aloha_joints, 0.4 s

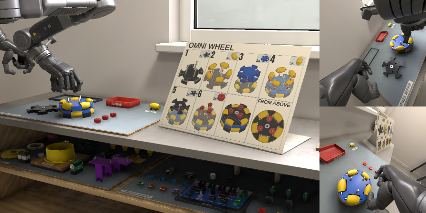R joints 97 9 -114 106 -102 106 4, 409 -84 91, 18 -2 -98, 11 -99 4, 26, tips 16 19 106, 16 75 107, 6 44 74, -10 40 66, -21 39 60. L joints 45 49 -44 128 49 -80 31, 422 155 136, 0 0 -100, -87 49 0, 14, tips 18 -27 107, 17 -67 108, 7 -44 74, -10 -40 66, -21 -39 59. Torso joints 252. Base. Camera -662 -1025 361, 85 47 -22, 48 -88 -1
[0.785, 0.849, -0.760, 2.242, 0.850, -1.400, 0.538, 0.14, 0.018, -0.027, 0.107, 0.017, -0.067, 0.108, 0.007, -0.044, 0.074, -0.010, -0.040, 0.066, -0.021, -0.039, 0.059, 1.697, 0.164, -1.984, 1.843, -1.780, 1.854, 0.068, 0.27, 0.016, 0.019, 0.106, 0.016, 0.075, 0.107, 0.006, 0.044, 0.074, -0.010, 0.040, 0.066, -0.021, 0.039, 0.060, 0.252, 0.000, 0.000, 0.000]

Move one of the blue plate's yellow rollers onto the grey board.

[0.783, 0.853, -0.758, 2.241, 0.853, -1.398, 0.536, 0.14, 0.018, -0.026, 0.107, 0.017, -0.067, 0.108, 0.007, -0.044, 0.074, -0.010, -0.040, 0.065, -0.021, -0.039, 0.059, 1.685, 0.152, -1.981, 1.823, -1.769, 1.861, 0.087, 0.27, 0.016, 0.018, 0.107, 0.016, 0.075, 0.107, 0.006, 0.044, 0.075, -0.009, 0.040, 0.066, -0.021, 0.039, 0.060, 0.252, 0.000, 0.000, 0.000]
